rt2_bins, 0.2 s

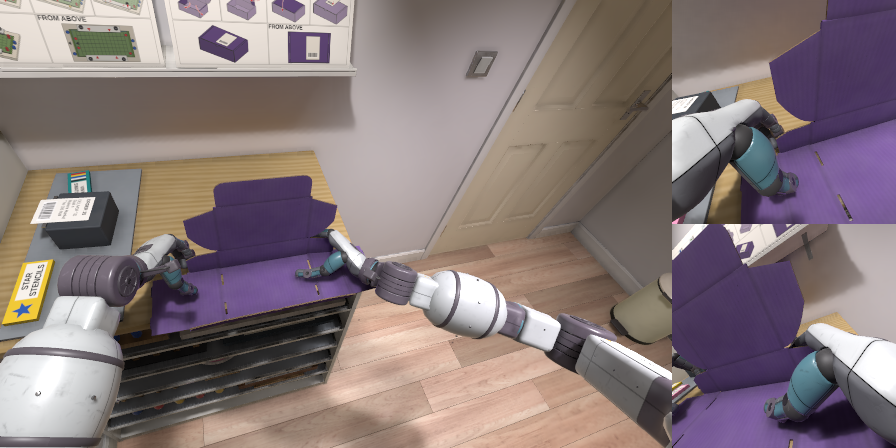R 777 -31 903, 41 77 -48, 91 -34 23, 71, tips 29 14 153, 30 101 154, 6 109 155. L 827 234 923, -7 -38 -92, -98 19 -1, 58, tips 21 -19 153, 30 -97 155, 6 -97 154. Base. Camera 330 243 1630, 52 -42 -74, -49 -86 14

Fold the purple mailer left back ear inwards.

0 128 128 128 128 128 128 100 128 126 128 128 129 128 128 128 128 113 128 128 125 130 131 129 128 128 128 128 128 128 128 128 128 128 128 128
